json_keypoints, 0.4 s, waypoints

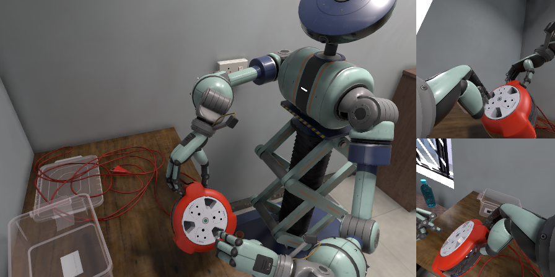R 605 218 206, -4 30 -95, 100 9 -1, 49, tips 18 15 124, 21 78 125, 3 79 126, -13 73 122. L 579 348 154, 37 -87 -33, -75 -8 -65, 0, tips 21 -44 80, 17 -46 124, 6 -43 74, -10 -40 66. Camera 755 716 708, -30 -77 -57, -93 36 1
{"right": {"points": [610.3, 182.2, 320.3, 571.1, 214.9, 206.4, 639.5, 221.4, 205.4], "thumb": [18.1, 14.8, 124.4], "index": [21.1, 77.7, 125.5], "middle": [3.5, 79.4, 125.6], "ring": [-12.7, 72.9, 121.7]}, "left": {"points": [534.4, 451.8, 193.2, 571.7, 346.9, 147.3, 586.8, 348.5, 160.4], "thumb": [20.7, -44.2, 80.1], "index": [17.4, -46.5, 124.1], "middle": [5.9, -43.4, 74.0], "ring": [-10.0, -39.9, 65.9]}}

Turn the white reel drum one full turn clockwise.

{"right": {"points": [609.5, 192.2, 334.9, 579.1, 218.2, 218.6, 633.0, 223.1, 218.2], "thumb": [20.7, 55.4, 112.3], "index": [19.9, 55.6, 120.0], "middle": [4.1, 64.7, 122.2], "ring": [-12.1, 73.6, 121.8]}, "left": {"points": [535.5, 442.0, 182.0, 572.7, 337.2, 136.0, 587.8, 338.7, 149.0], "thumb": [20.7, -44.3, 80.0], "index": [16.6, -48.5, 124.6], "middle": [5.9, -43.4, 73.9], "ring": [-10.0, -39.9, 65.8]}}
